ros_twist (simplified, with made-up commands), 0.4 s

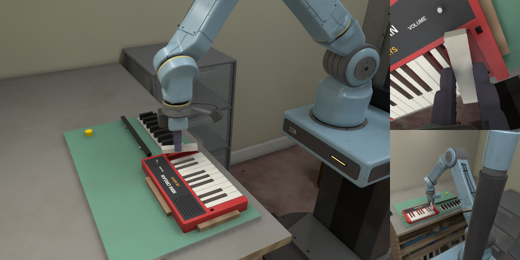R 584 -11 80, 0 0 -100, -29 -96 0, 17. Base. Camera 855 626 514, -39 -78 -49, -90 44 0

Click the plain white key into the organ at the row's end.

twist: {linear: {x: -0.042, y: -0.020, z: -0.051}, angular: {x: 0.00, y: -0.01, z: 0.64}}
gripper: {position: 0.000}
cmd_vel: {linear: {x: 0.000, y: 0.000}, angular: {z: 0.000}}
